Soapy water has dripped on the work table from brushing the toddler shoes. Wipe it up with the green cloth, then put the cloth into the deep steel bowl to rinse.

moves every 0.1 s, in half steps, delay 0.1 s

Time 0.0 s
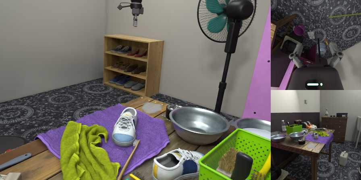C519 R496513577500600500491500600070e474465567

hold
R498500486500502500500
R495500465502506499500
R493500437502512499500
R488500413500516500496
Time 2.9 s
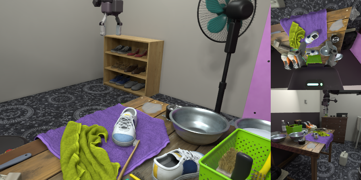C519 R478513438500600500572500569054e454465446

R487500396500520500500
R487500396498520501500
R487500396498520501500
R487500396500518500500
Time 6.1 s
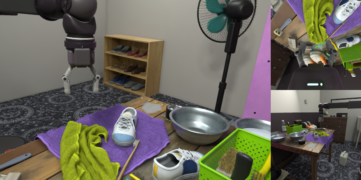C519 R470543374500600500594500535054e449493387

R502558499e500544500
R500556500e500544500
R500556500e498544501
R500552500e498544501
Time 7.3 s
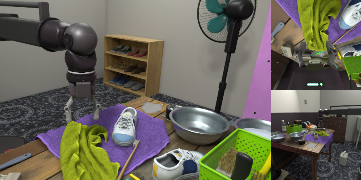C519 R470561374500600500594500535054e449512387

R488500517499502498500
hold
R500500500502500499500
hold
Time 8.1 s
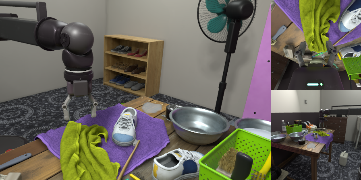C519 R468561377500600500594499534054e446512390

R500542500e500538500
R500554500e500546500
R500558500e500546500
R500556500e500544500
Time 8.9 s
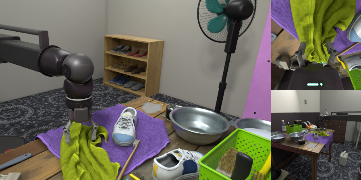C519 R468579377500600500594499534054e446529390

hold
hold
hold
hold
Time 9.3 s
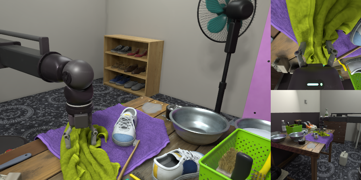C519 R468582377500600500594499534054e446533390

R500500500500500500490
R500500500500500500490
R500500500500500500490
R500500500500500500490
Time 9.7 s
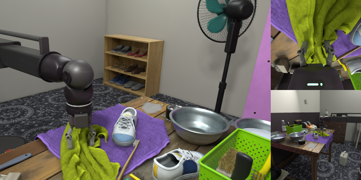C519 R468582377500600500594499534042e446533390

R500500500500500500490
R500500500500500500490
R500500500500500500490
R500500500500500500490
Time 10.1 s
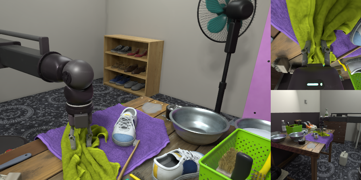C519 R468582377500600500594499534026e446533390

R500500500500500500490
R500500500500500500491
R500500500500500500493
hold
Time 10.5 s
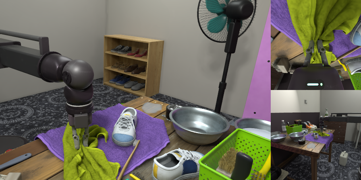C519 R468582377501600500594499534008e446533390

hold
hold
hold
hold
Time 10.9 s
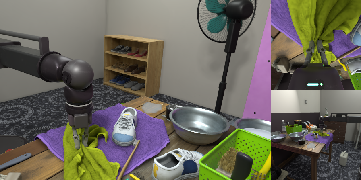C519 R468582377501600500594499534007e446533390

hold
hold
hold
hold
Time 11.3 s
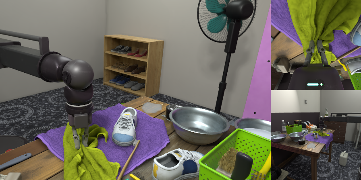C519 R468582377501600500594499534007e446533390

hold
hold
hold
hold
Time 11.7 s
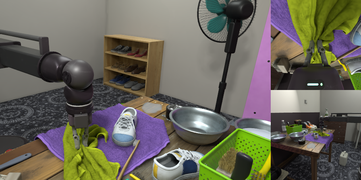C519 R468582377501600500594499534007e446533390

hold
hold
hold
hold
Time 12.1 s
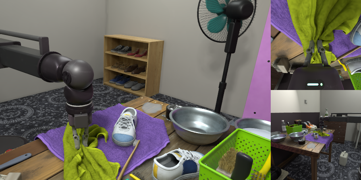C519 R468582377501600500594499534007e446533390

hold
hold
hold
hold
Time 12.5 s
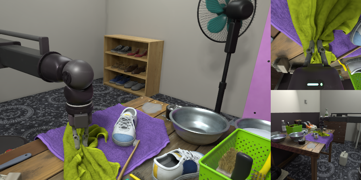C519 R468582377501600500594499534007e446533390

hold
hold
hold
hold
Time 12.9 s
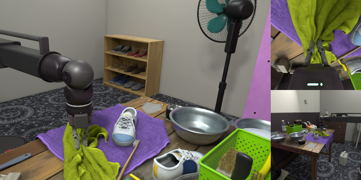C519 R468582377501600500594499534007e446533390

hold
hold
hold
hold
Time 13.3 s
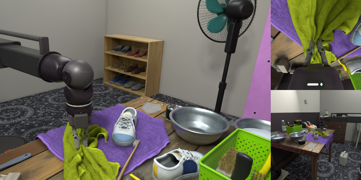C519 R468582377501600500594499534007e446533390

hold
hold
hold
hold
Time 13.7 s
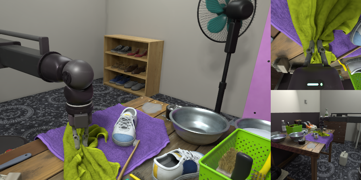C519 R468582377501600500594499534007e446533390

hold
hold
hold
hold
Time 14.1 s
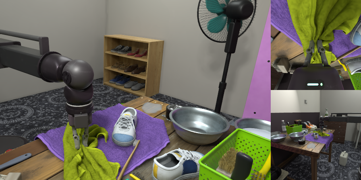C519 R468582377501600500594499534007e446533390

hold
hold
hold
hold
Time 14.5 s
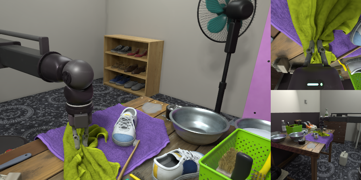C519 R468582377501600500594499534007e446533390

R500498500
R500490500e500490500
R500476500e500476500
R500464500e500464500
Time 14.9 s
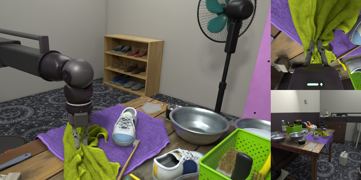C519 R468580377501600500594499534007e446532390

R500454500e500458500
R500444500e500456500
R500440500e500454500
R500440500e500456500
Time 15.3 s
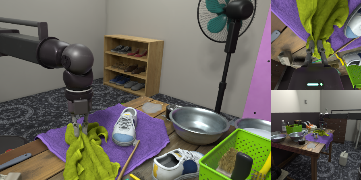C519 R468571377501600500594499534007e446524390

R500442500e500456500
R500440500e500456500
R500442500e501456502
R500444500e501456502
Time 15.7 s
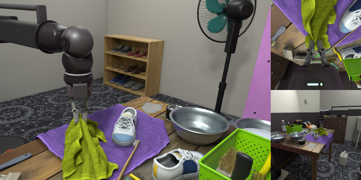C519 R468561377501600501594499534007e446514390

R500442500e500456500
R500442500e500456500
R500442500e500456500
R500442500e500456500
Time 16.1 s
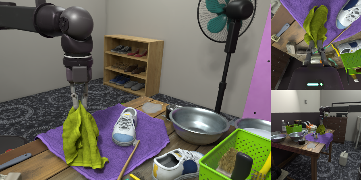C519 R468551377501600501594499534007e446504390

R500442500e500456500
R500442500e500456500
R500448500e501456502
R500460500e501460502
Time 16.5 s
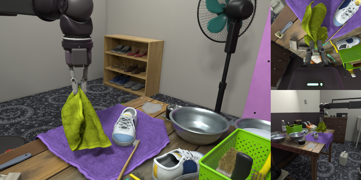C519 R468541377501600501594499534007e446494390

R500478500e501478502
hold
hold
hold
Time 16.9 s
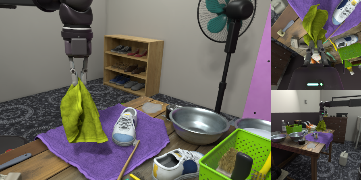C519 R468537377500600500594499534007e446488390

hold
hold
hold
hold
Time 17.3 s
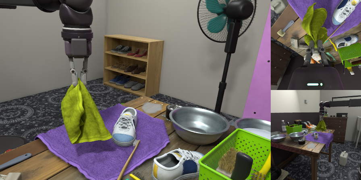C519 R468537377500600500594499534007e446488390

hold
hold
hold
hold
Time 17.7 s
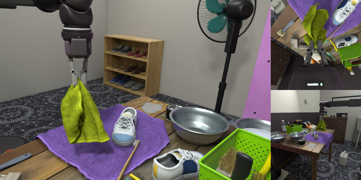C519 R468537377500600500594499534007e446488390

hold
hold
R512500516498500501500
R527500538
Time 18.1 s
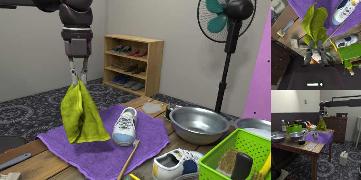C519 R468537377500600500594500534007e446488390

R540500563
R549500578
R555500585
R557500586
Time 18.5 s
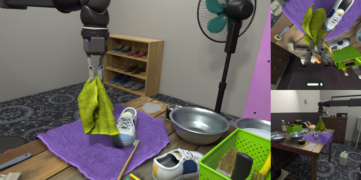C519 R477537391500600499594500534007e453488401

R555500587
R555500587
R555498587
R555500585
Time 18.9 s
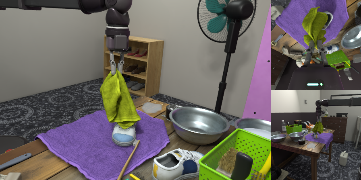C519 R489537410500600499594500534007e464488417

R555500585
R555500587
R556498589
R555498587
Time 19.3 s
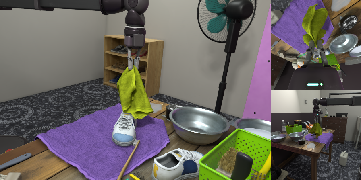C519 R501537428500600499594500534007e475488433

R555500585
R555500585
R555500585
R553500581
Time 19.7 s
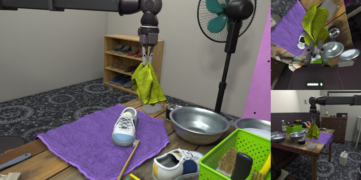C519 R513537447500600499594500534007e487488449

R544500568
R531500547
R516498526
hold
